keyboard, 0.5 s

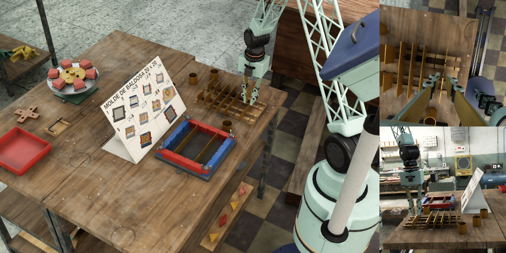R 279 1324 1621, 0 100 0, 86 0 -51, 20. Base. Camera 1403, 0 68 73, 100 0 0

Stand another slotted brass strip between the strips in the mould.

> f27 s1
